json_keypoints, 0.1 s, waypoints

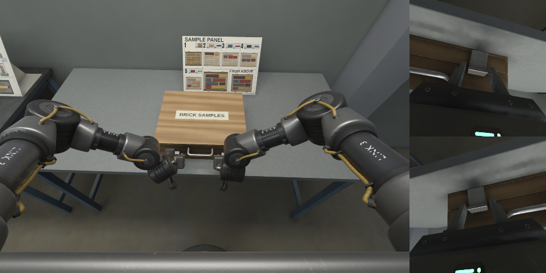R 525 -91 68, 65 -2 -76, 4 100 0, 52. L 532 129 69, 66 -2 -75, 4 100 0, 52. Base. Head 0 54. Camera 123 0 782, 58 0 -81, 0 -100 0
{"right": {"points": [447.0, -87.9, 159.8, 523.3, -126.8, 68.3, 525.8, -54.9, 68.2]}, "left": {"points": [453.1, 131.7, 159.4, 533.2, 164.8, 68.9, 530.6, 93.0, 68.9]}, "base": [0.0, 0.0, 0.000], "head": [0.000, 0.949]}

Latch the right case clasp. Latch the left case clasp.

{"right": {"points": [443.8, -88.5, 164.8, 521.4, -126.8, 74.2, 523.7, -54.9, 74.3]}, "left": {"points": [450.4, 132.0, 164.7, 531.3, 164.8, 74.9, 528.4, 93.0, 74.9]}, "base": [0.7, 0.0, 0.000], "head": [0.012, 0.959]}
